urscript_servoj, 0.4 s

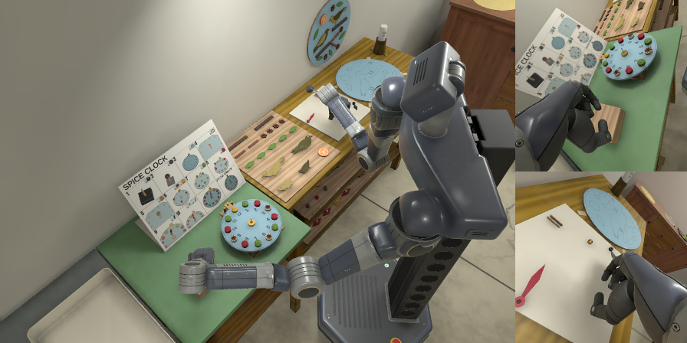R joints 80 17 -26 95 -27 -95 63, 206 -600 47, 0 1 -100, -54 -84 -1, 12, tips 17 28 106, 18 66 108, 6 43 74, -10 40 66, -21 39 60. L joints 15 63 -4 41 42 -103 -84, 616 219 157, 0 0 -100, -14 99 0, 9, tips 17 -30 106, 18 -64 108, 7 -44 74, -10 -40 66, -21 -39 60. Torso joints 607. Base. Camera 353 738 1296, 11 -62 -77, -99 -9 -7
servoj([1.3998, 0.2915, -0.4516, 1.6546, -0.4642, -1.6515, 1.0943]) # right
rq_move(223) # right
set_thumb([0.017, 0.028, 0.106]) # right
set_index([0.018, 0.066, 0.108]) # right
set_middle([0.006, 0.043, 0.074]) # right
set_ring([-0.010, 0.040, 0.066]) # right
set_little([-0.021, 0.039, 0.060]) # right
servoj([0.2539, 1.1047, -0.0739, 0.7071, 0.7311, -1.7951, -1.4729]) # left
rq_move(231) # left
set_thumb([0.017, -0.030, 0.106]) # left
set_index([0.018, -0.064, 0.108]) # left
set_middle([0.007, -0.044, 0.074]) # left
set_ring([-0.010, -0.040, 0.066]) # left
set_little([-0.021, -0.039, 0.060]) # left
set_torso([0.607])
set_base([0.000, 0.000, 0.0000])

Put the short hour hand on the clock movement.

servoj([1.4817, 0.4778, -0.3468, 1.3751, -0.4360, -1.5696, 1.1435]) # right
rq_move(222) # right
set_thumb([0.017, 0.027, 0.106]) # right
set_index([0.017, 0.067, 0.108]) # right
set_little([-0.021, 0.039, 0.059]) # right
set_middle([0.007, -0.044, 0.073]) # left
set_base([0.000, 0.000, -0.0002])
